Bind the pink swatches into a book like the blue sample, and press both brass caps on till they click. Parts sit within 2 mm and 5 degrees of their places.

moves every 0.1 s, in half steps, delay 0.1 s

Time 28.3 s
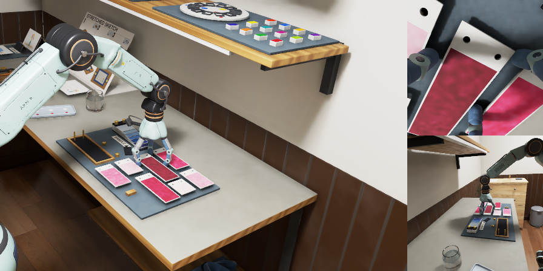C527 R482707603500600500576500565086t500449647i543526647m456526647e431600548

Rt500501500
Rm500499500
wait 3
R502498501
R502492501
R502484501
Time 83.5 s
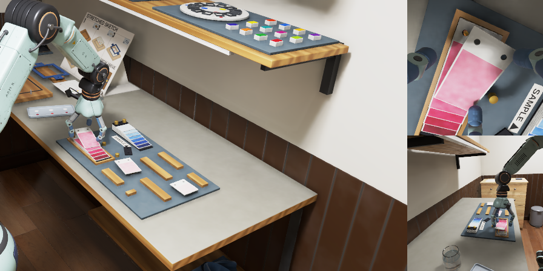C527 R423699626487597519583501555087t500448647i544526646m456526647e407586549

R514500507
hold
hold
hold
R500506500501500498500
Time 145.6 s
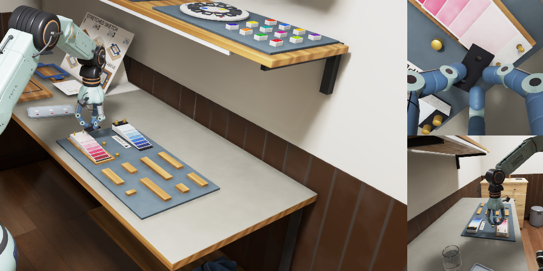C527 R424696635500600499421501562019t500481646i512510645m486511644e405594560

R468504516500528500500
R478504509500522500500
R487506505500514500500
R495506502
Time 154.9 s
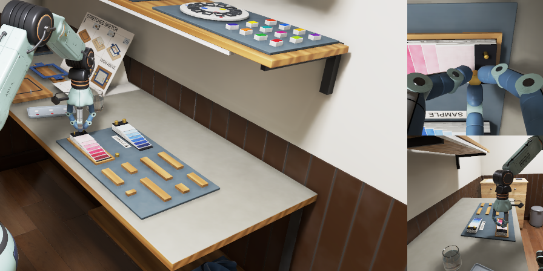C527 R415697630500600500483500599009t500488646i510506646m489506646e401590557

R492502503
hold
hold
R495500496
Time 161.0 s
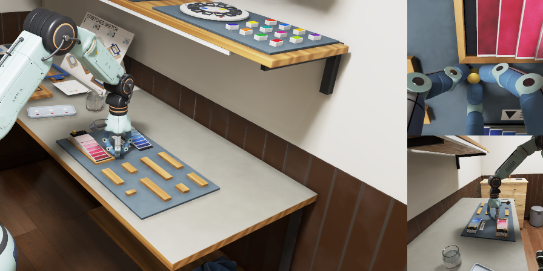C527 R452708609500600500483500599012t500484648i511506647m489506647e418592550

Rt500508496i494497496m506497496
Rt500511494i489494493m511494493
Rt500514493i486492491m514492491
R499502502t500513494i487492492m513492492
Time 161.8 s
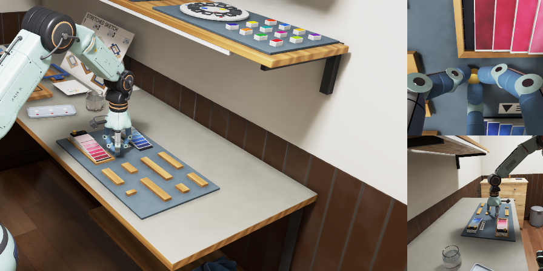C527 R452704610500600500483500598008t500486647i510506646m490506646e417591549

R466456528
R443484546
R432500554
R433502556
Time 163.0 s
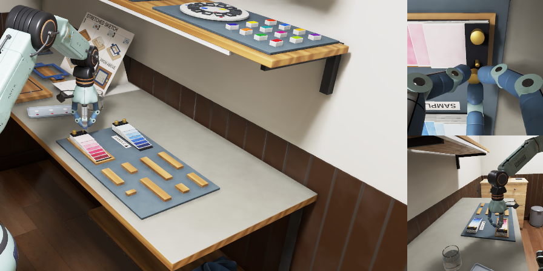C527 R419697637500600500482500598008t500486647i510506646m490506646e402594561

hold
R501500498
hold
hold
R497502496
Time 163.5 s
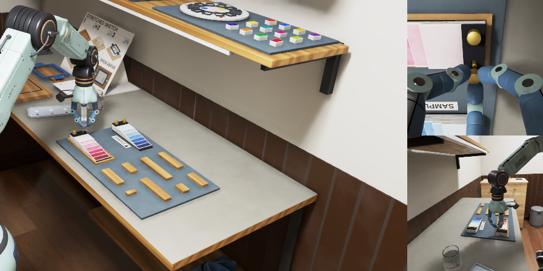C527 R419697637500600500482500598008t500486647i510506646m490506646e402594561

R494506495
R494506495
R498506499
R500508500
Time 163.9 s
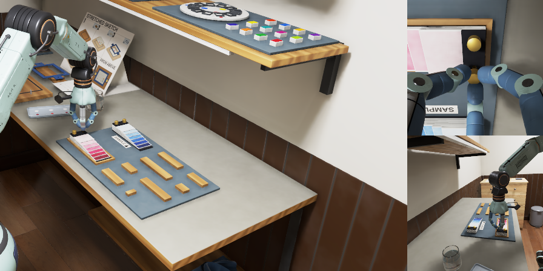C527 R418698636500600500482500598008t500486647i510506646m490506646e402594561

R500512500
R500512500
R500510500
hold
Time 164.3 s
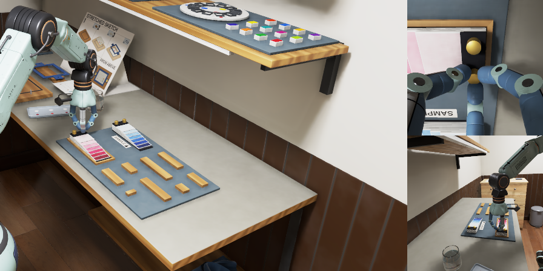C527 R418700636500600500482500598008t500486647i510506646m490506646e402594561

hold
hold
R500502500t500506498i494496497m506496497
Rt500499500i499500500m501500500
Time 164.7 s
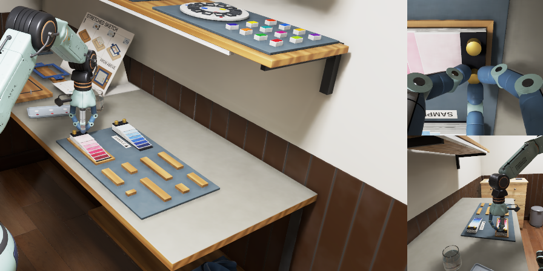C527 R418700636500600500482500598008t500486647i510506646m490506646e402595562

Rt500498500i502501500m498501500
Rt500496500i503502500m496502500
Rt500495500i505503500m495503500
Rt500496499i505503500m494503500
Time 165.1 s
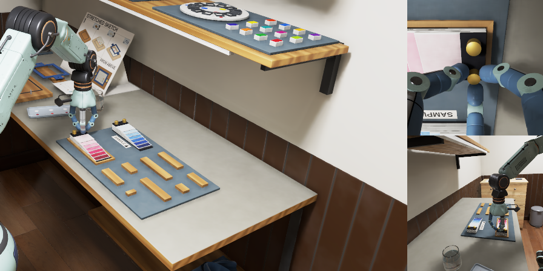C527 R418701636500600500482500598014t500483647i512508646m488507646e402595562

Rt500498499i504502500m496502500
hold
R500496500
R500488500
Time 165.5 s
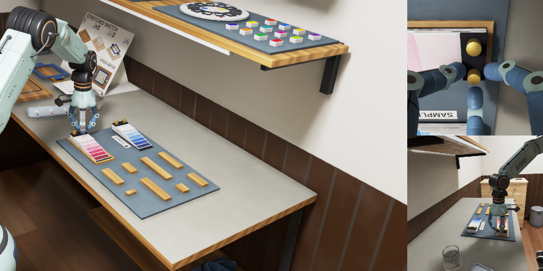C527 R418701636500600500482500598023t500480646i517510646m483510646e402595562

R500480500
R500480500
R500484500
hold
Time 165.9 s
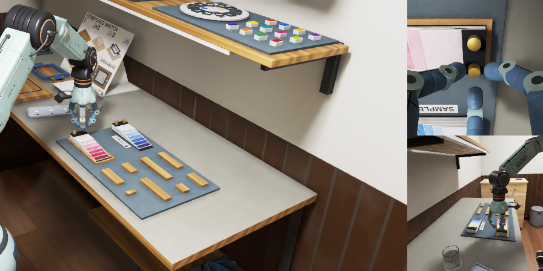C527 R418697636500600500482500598023t500480646i517510646m483510646e402594561

hold
hold
R501500498t500505500i497498500m503498500
R499500497
Ri496498500m503498500
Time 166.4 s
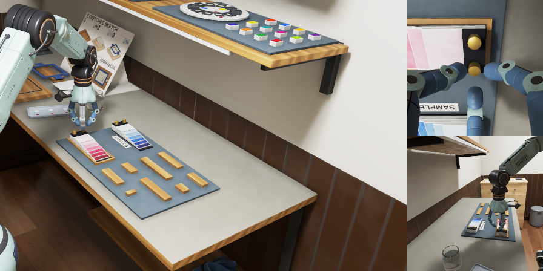C527 R418696636500600500482500598020t500482646i516509646m484509646e402593560

Rt500505500i496498500m504498500
Ri496498500
R500502500t500504500i496497500m504498500
Rt500505500i496497500m504498500
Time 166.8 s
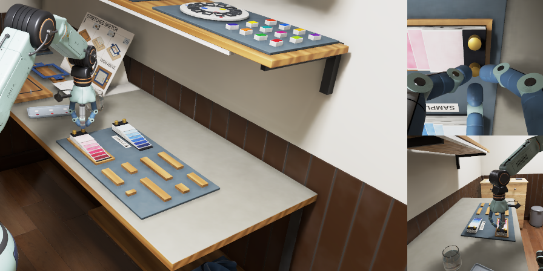C527 R418696635500600500482500598010t500488646i511507646m488507646e402593560

R500504500i496497500m504498500
R500510500t500505500i496498500m504498500
R500514500t500505500i496498500m504498500
R501516498t500504500i496497500m504497500
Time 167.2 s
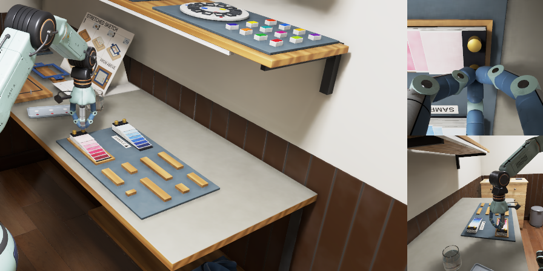C527 R418698636500600500482500598001t500493647i508505647m492505647e402593560

R501520498t500501499i498498499
R500530500t500510494i487492491m512492492
R500540500t500519488i476486482m523486483
R501538498497498501500t500524485i471483477m527484477
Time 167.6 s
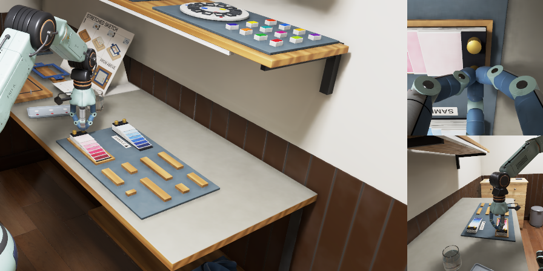C527 R418699636500600501482499598000t500494647i507504647m493505647e402594561

R501534498i471483477m528483477
R500510500t500524484i470482475m529483476
R497484496t500525484m530482475
R488478488
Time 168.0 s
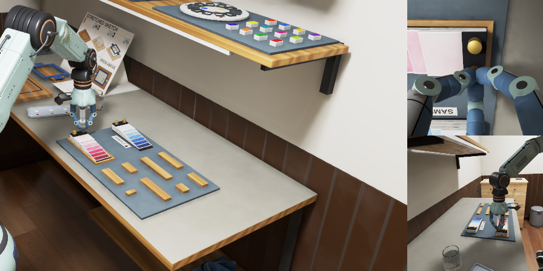C527 R418699636500600500481500598000t500494646i507504647m493505647e402594561

R476480477
R468494474
R466506473t500525483i470482473
R475516479t500520487i474483478m527483478
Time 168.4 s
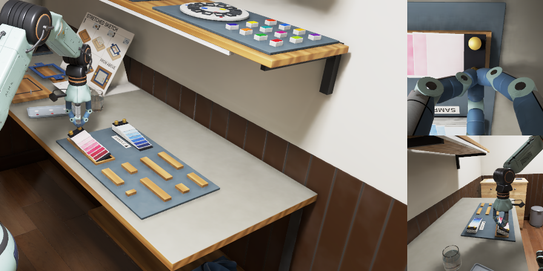C527 R414694632501600501481499598000t500496646i505505647m493505647e400590557

R485526486t500516490i479485483m522486484
R489534490t500512493i484488488m517489489
R490542493t500508495i489491492m512492493
R488548492t500505498i493493496m508494497
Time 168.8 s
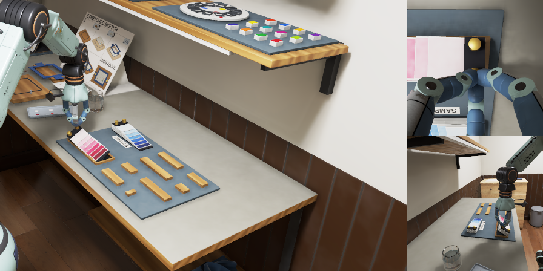C527 R413694631501600502481498598000t500496646i505506647m493505646e399588555

R488554492
R486560491
R487560489m516489493
R487552485t500506497i492492494m520486492
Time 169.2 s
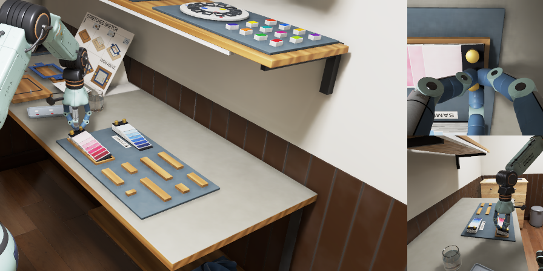C527 R413698632502600503481498598010t500496646i505506648m478515651e399589557

R485530481t500505497i491491493m527481488
R484500479t500505497i490489492m527479488
R485474481t500505497i489488492m527478487
R491462487t500507496i488488491m519479488
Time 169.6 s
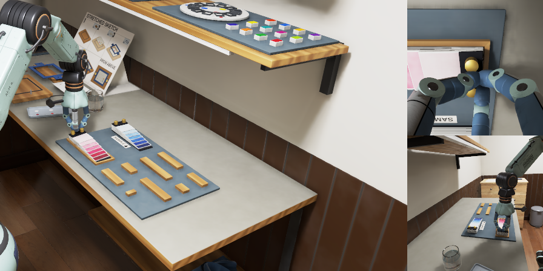C527 R412699631501600501481499598000t500498645i505507647m494512647e399590557

R500462496t500509495i485489490m512487491
R502480501t500508495i487492492m510490493
Rt500502499i495496497m502494498
hold
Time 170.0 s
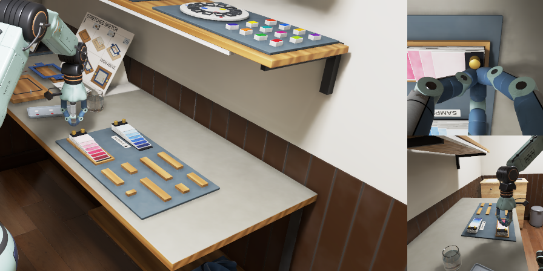C527 R411693630500600500481500598000t500496646i506505647m495507646e399587555

Ri495497497
R498498499t500502498i495497497
R489494499t500490501i506503500m493501500
R477490498t500474502i525514502m474512502
R459482493t500459501i533519501m467518501
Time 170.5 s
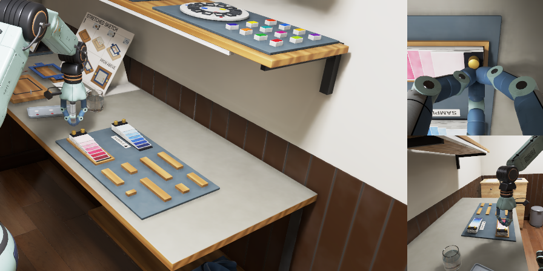C527 R410692630500600500481500598001t500492647i507505647m493505647e398587555

R446476492t500468499i533519499m467519499
R440472491t500476498
R444474493t500489498
R453480495
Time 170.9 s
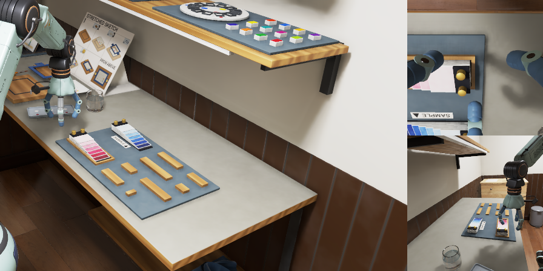C527 R400687628500600500481500598079t500453647i541524648m459524647e394584551

R469486496t500499500m499501500
R486494498
R496498498
R500500500
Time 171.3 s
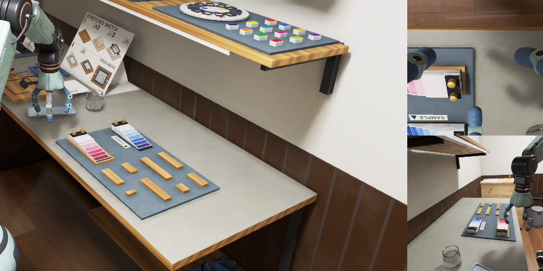C527 R392684627500600500481500598089t500448647i545527647m455526646e391582550

hold
R502502501t500505500i496497500m505497500
R514506502
R530512503t500505500
R545516504t500505500i496497500m504497500
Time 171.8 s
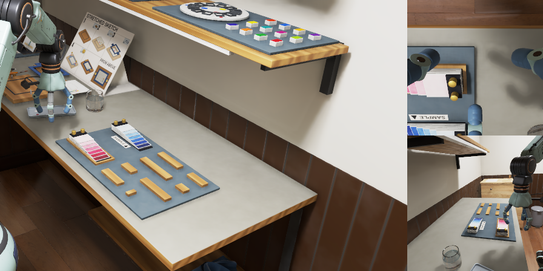C527 R395685628500600500481500598081t500452647i543525647m458524646e392582550

R555520506t500505500i496498500m504498500
R555524506t500505500i496498500m504498500
R548526506t500505500i496498500m504498500
R538526505t500505500i496497500m504498500
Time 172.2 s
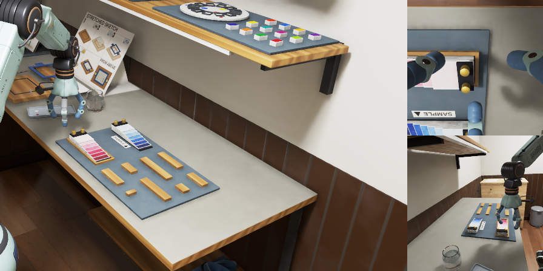C527 R406689629499600500481500598071t500457647i539522647m462522647e396585552

R526522506t500506500i495497500m504498500
R514514502t500506500i495497500m504498500
Rt500506500i495498500m504497500
Rt500506500i495497500m504497500
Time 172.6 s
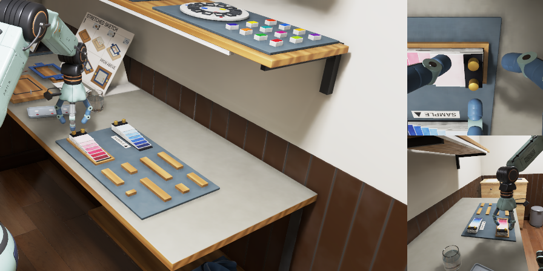C527 R411693630500600500481500598059t500464647i534519647m467519647e399587555

Rt500506500i495497500m504497500
Rt500506500i495497500m504498500
Rt500506500i495497500m504498500
Rt500506500i495497500m504498500
